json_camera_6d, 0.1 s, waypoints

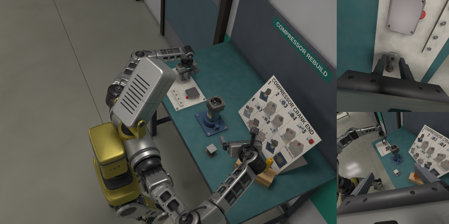R 266 102 1282, -7 -31 95, 100 -4 6, 110. L 102 -206 1998, -3 58 81, -91 32 -26, 36. Base. Camera 2343, 3 -59 -81
{"right": {"position": [0.266, 0.102, 1.282], "rotation": [-0.018, -0.949, -0.313, 0.997, -0.040, 0.065], "gripper": 0.110}, "left": {"position": [0.102, -0.206, 1.998], "rotation": [0.414, 0.745, -0.523, -0.910, 0.322, -0.261], "gripper": 0.036}, "base": [0.000, 0.000, 0.000]}

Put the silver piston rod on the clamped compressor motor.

{"right": {"position": [0.266, 0.102, 1.282], "rotation": [-0.020, -0.949, -0.316, 0.997, -0.042, 0.063], "gripper": 0.110}, "left": {"position": [0.100, -0.196, 2.013], "rotation": [0.416, 0.745, -0.521, -0.909, 0.325, -0.261], "gripper": 0.036}, "base": [0.000, 0.000, 0.000]}
